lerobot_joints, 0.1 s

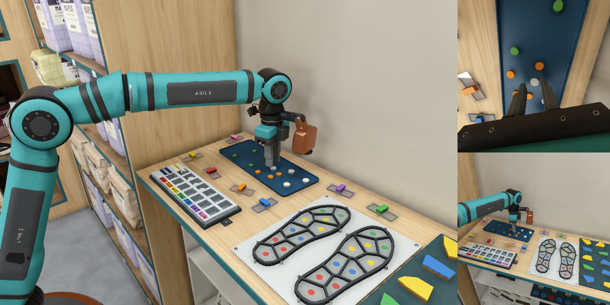R joints 11 19 77 0 83 58, 840 -154 36, 0 0 -100, 93 36 0, 27. Camera 327 -867 523, 41 79 -46, 87 -49 -7
{"j1.pos": 11.1, "j2.pos": 19.4, "j3.pos": 77.0, "j4.pos": -0.1, "j5.pos": 83.2, "j6.pos": 57.7, "grip.pos": 24}

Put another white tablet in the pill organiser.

{"j1.pos": 11.1, "j2.pos": 19.4, "j3.pos": 77.7, "j4.pos": -0.1, "j5.pos": 82.6, "j6.pos": 57.7, "grip.pos": 24}
